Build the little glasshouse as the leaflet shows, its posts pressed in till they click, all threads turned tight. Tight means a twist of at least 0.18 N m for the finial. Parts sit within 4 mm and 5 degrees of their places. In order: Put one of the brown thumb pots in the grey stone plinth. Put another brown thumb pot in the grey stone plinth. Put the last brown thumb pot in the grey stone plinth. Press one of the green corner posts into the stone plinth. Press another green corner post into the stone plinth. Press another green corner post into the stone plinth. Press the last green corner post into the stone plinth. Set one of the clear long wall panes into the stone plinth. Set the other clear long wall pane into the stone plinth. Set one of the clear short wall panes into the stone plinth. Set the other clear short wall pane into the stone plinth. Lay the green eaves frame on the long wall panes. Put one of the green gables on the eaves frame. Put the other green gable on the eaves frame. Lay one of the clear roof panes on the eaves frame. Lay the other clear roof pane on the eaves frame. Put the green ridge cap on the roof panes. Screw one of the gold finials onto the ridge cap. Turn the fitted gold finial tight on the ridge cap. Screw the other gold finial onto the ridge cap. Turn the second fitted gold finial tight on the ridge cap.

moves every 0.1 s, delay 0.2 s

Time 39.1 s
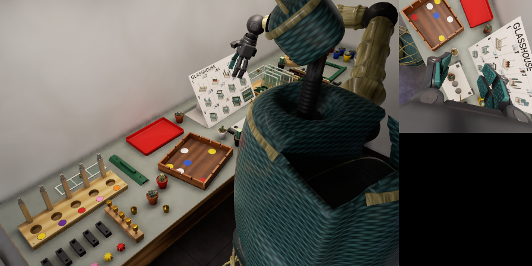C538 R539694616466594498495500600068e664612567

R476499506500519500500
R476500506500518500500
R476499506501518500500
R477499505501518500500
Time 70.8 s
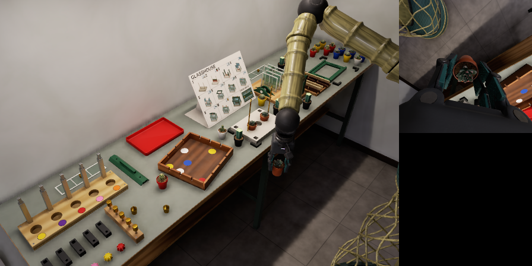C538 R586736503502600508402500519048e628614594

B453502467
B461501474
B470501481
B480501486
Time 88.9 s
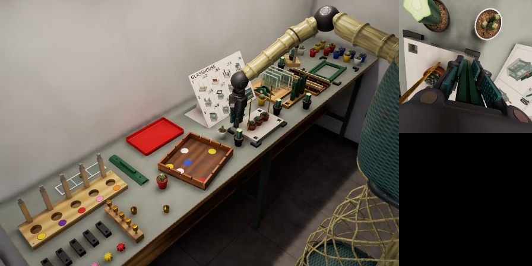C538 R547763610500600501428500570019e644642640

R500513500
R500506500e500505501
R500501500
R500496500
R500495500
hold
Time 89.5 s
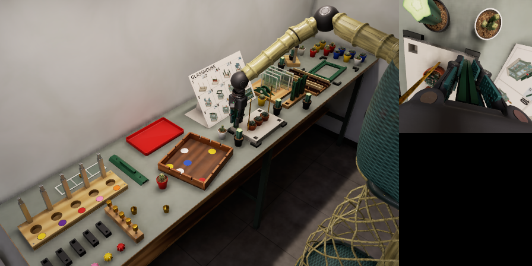C538 R547763610500600500428500570019e644641640

hold
R499495500500500499512
hold
hold
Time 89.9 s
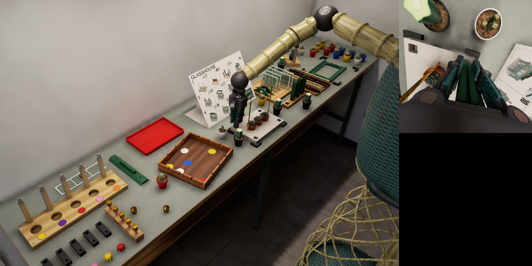C538 R547763610501600500428500570019e644641640

hold
hold
hold
hold
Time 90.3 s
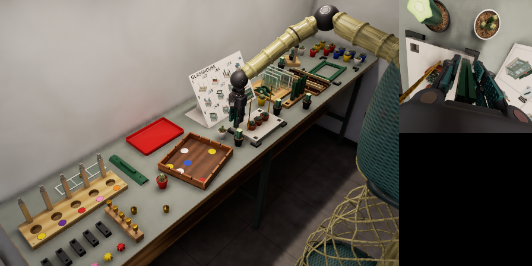C538 R546761611501600500428500570032e644641640

R501500499
hold
R500495500
R500485500
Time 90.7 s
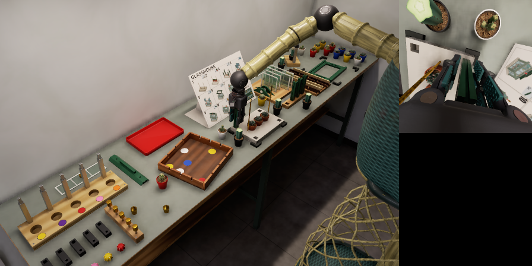C538 R547762610501600500428500570032e644641640

R500472499e507484502
R500461499e509478502
R501454501500500500506e511474502
R502449503e515471503
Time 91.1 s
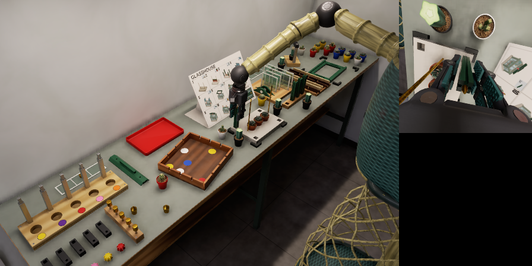C538 R547751610501600500428500570032e647634640

R510450506e521472506
R518454513e528473509
R527462520e535477513
R533470526e540481515
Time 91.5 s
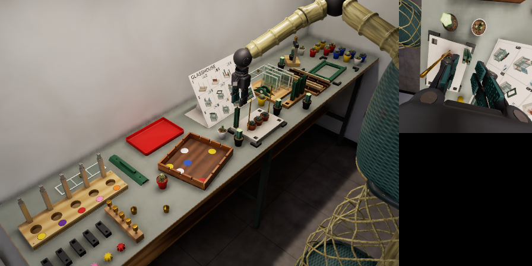C538 R551729614500600501428500570038e656621643

R536477529e543487516
R539483530e545491516
R540487531e546492515
R541490532e546495514
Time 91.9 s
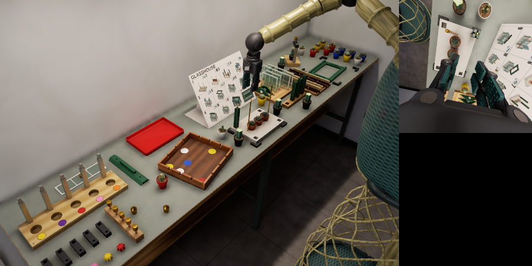C538 R567718626500600501428500570038e675615650

R542493532e546499513
R541495532500500500500e546500511
R541497531e546502510
R541498531e545504508
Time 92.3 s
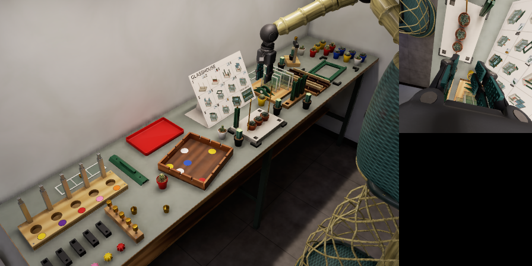C538 R583715638500600500428500570038e691613654

R541499532e544504506
R541500532e544506505
R541501531e544508504
R541503531e543511503
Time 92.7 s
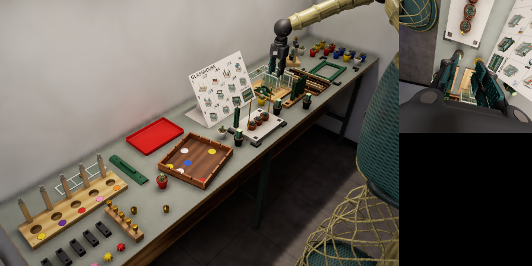C538 R603714654500600500428499570038e717616659

R541506532
R541509531
R539514530500500500500
R537520528e532519500
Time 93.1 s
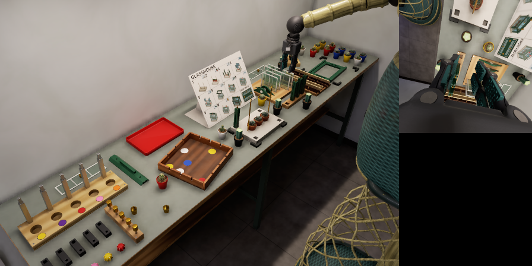C538 R622717668500600500428500570038e735620659

R530526522
R519530515
R508528507
R502523501
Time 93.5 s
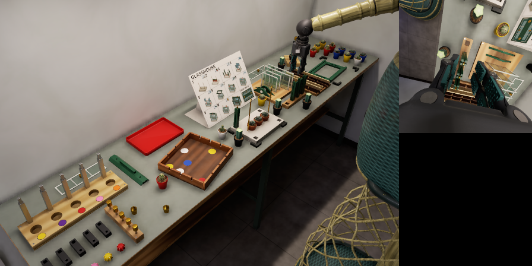C538 R635728678499600500428500570038e746627659

R500514499
hold
hold
hold
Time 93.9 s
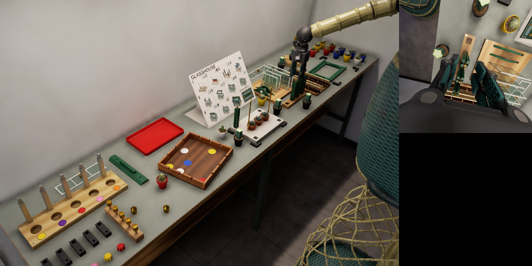C538 R636735679500600500428500570038e745629660

R499500499
hold
hold
R499499499
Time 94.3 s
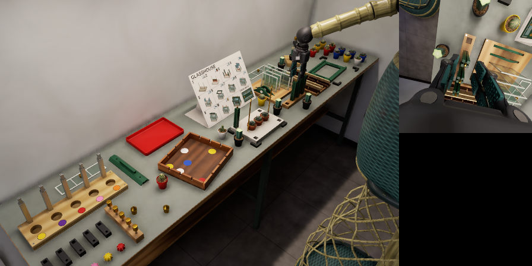C538 R635735679500600500428500570038e745629660

hold
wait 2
R500510499e497507502
R501522499500500499500e494510503
R501535500e489512504
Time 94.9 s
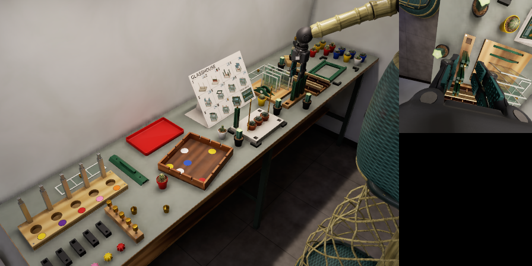C538 R635736679500600500428500570038e744630660

R500543501e487515505
R500544500e486516505
R499538499e488514504
R499529499e490512503
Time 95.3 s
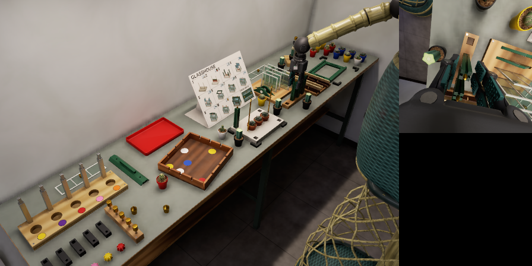C538 R635754679501600500428501570038e738636662

R500520499
R500510499
R500502499
hold
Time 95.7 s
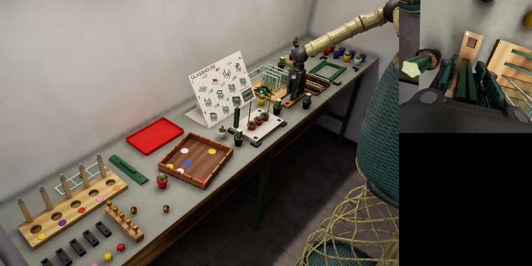C538 R635764679501600500428501570038e735640663

R500499499500500500462
hold
hold
hold
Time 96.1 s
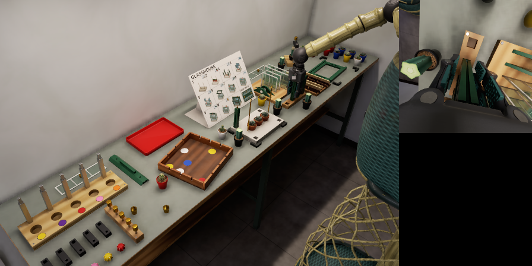C538 R635764679500600500428500570021e735640663

R500498500
R500489500
R499479499
R499476499
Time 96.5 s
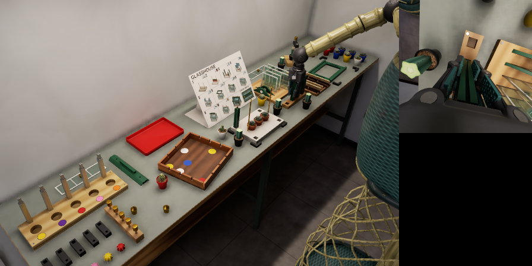C538 R636763679500600500428501570019e735640663

R500479498e508494498
R500487499
R500496500
hold
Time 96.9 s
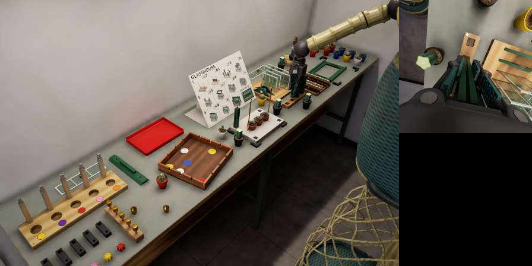C538 R636754679500600500428500570019e739636662

hold
R499489499
R498478498
R494467496
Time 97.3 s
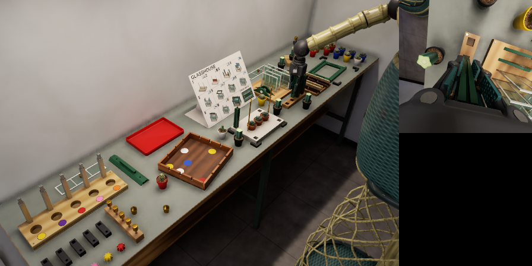C538 R635752679500600500428500570019e739636662

R489461492e503486497
R480458488e495485498
R473462484e483484499
R465470479e473482499
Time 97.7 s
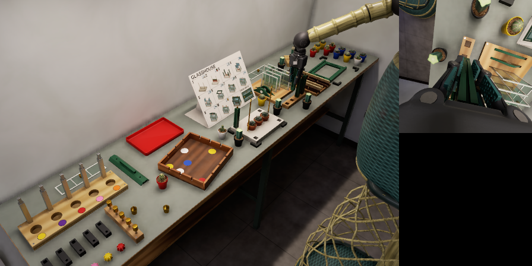C538 R631736676500600500428500569019e739629661

R460479476e465486500
R457486475e461489500
R456492474e458491499
R456498473e456494498
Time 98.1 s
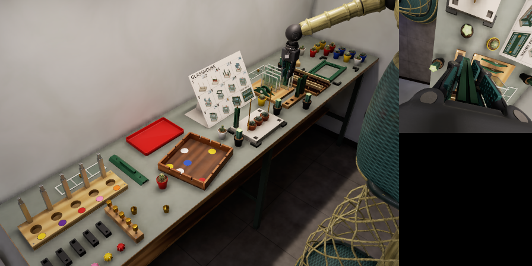C538 R616727668501600500428501570019e729624661

R456503473e455498497
R458511474e454501496
R460518476e456507496
R467528480e460513497
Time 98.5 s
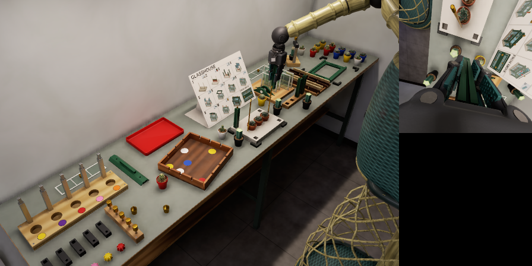C538 R595728655501600500428501570019e704622659

R475536485e466518498
R485538491e476519499
R494534496e485518500
R499526499e493514501
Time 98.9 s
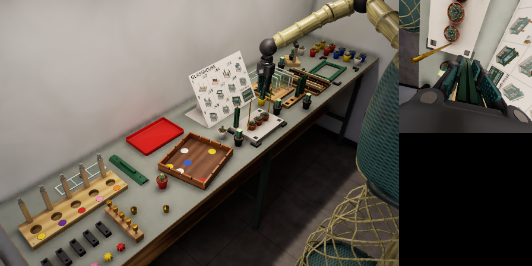C538 R584740648501600500428501569019e691626658

R500518499e496510501
R500510499
hold
hold
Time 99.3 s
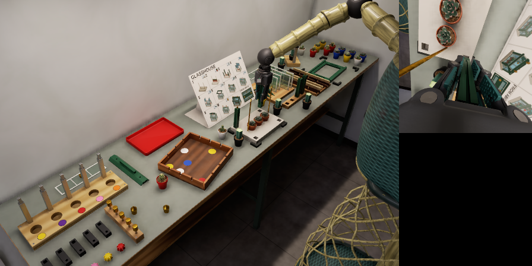C538 R583751648500600500428500570019e686633658

R501499500
hold
hold
hold
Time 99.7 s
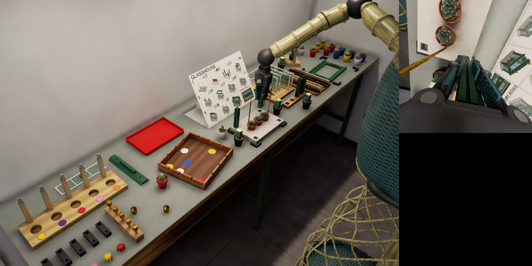C538 R583751648500600500428500570019e686633658

R501499500
hold
hold
hold
R500507499
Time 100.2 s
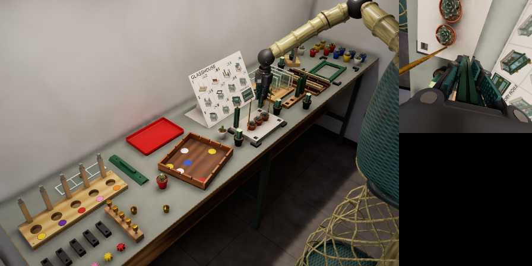C538 R583751648500600500428500570019e686633659

R500514499501500500500
R500517500
R500517500
R500516500e497511501
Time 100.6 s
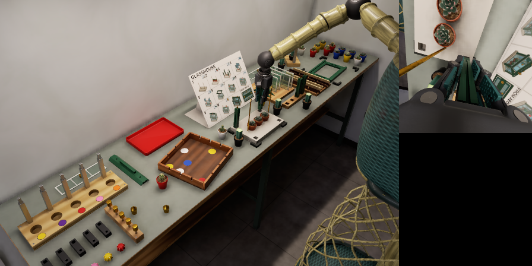C538 R583756648501600501428500569019e684635658

R500512500e498510501
R501507500
R500502499
R500499499
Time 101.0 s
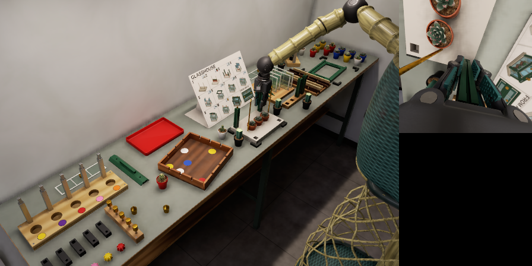C538 R583762648500600501428500570019e683639659

hold
R500500499
R500505500
R500511500
R500515499
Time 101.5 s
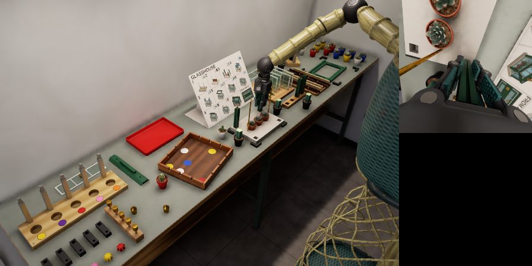C538 R583762648500600501428500570019e683639659

R500518500
R500519500
hold
hold
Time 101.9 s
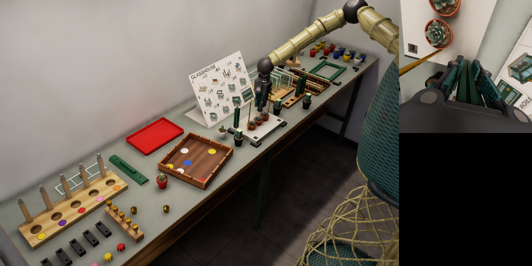C538 R583763648500600501428499570019e682639658

R500513500
R500507500e501505501
R500501500
R500496500
R500495499500500499500
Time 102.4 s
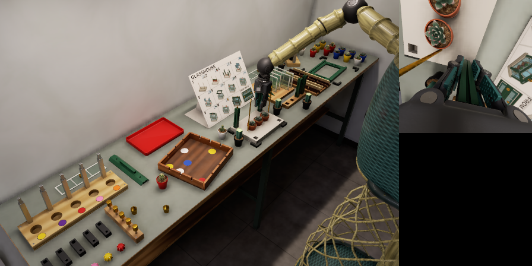C538 R583763648500600501428499570019e683639659

hold
hold
R500495499500500499512
hold
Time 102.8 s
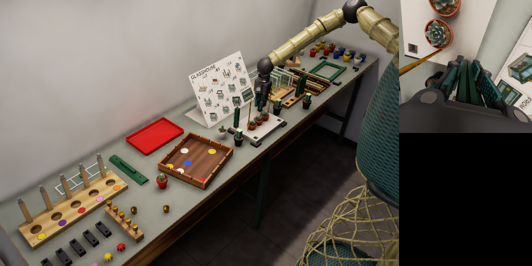C538 R583763648500600501428500570019e683639659

hold
hold
hold
R500501500
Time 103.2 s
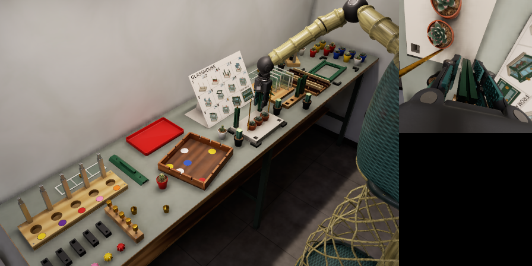C538 R583761648501600501428500570032e683638658

hold
hold
R500490499
R500479500
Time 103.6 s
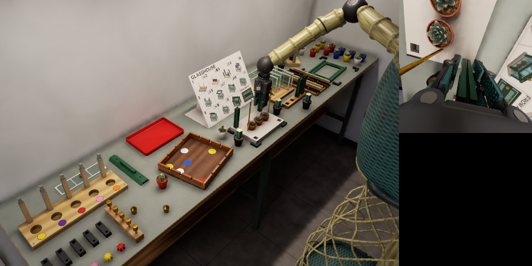C538 R583762648501600501428500570032e683638658

R500467500e510483500
R500458500500500500506e513481500
R503452501e517478500
R507451504e521477500
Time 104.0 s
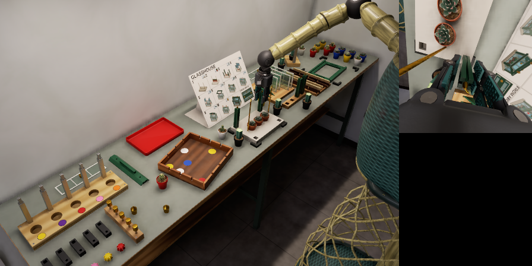C538 R583751648501600501428500570032e685633658

R518458512
R530468519
R538477525499500500500e546492505
R541484527e548498505
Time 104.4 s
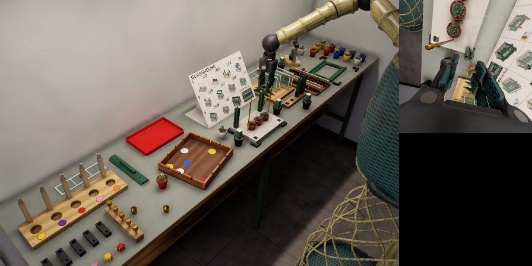C538 R589731652501600501428500570038e695623658

R542490528e548502504
R543493527e546503502
R543496528e545505501
R543498528500500500500
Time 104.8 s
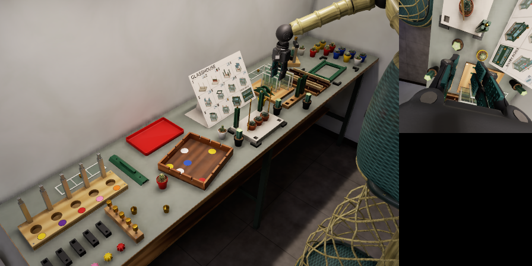C538 R607725664500600500428500569038e716622660

R543499528
R543501528e541509497
R542504527e540511496
R540507526e536514496
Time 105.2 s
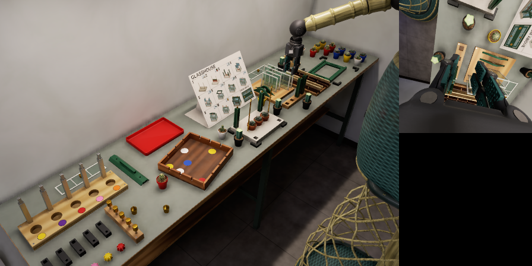C538 R629724678500600500428500569038e741625660

R533513521e525512497
R524519515e516510498
R511520508
R503517502
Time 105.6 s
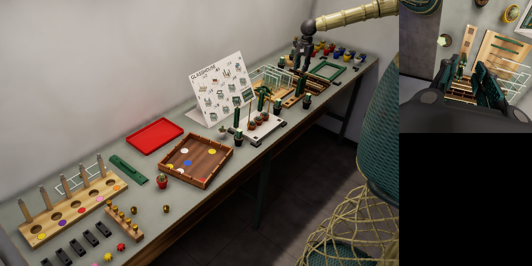C538 R644730688500600500428500569038e753631658

R500509499
hold
hold
hold
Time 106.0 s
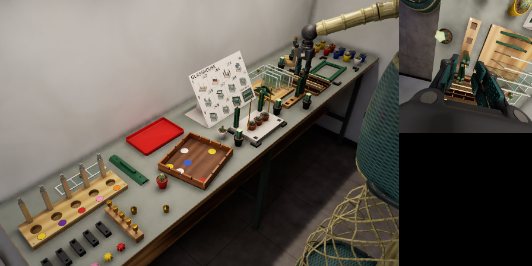C538 R645735688500600500428500569038e752632659

hold
hold
R499499499
R498499499
hold
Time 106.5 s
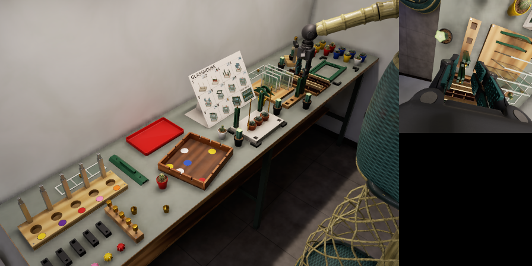C538 R645735688500600500428500569038e752632659

hold
hold
R501510499
R501522499
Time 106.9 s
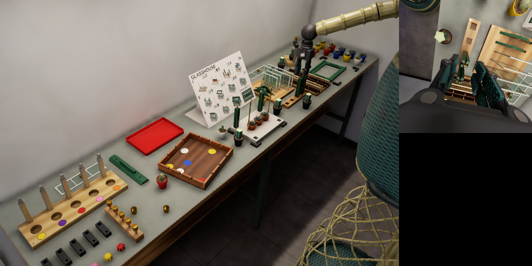C538 R644735688500600500428500569038e752632659

R501535500e494513504
R500543500
R500544500
R500538499
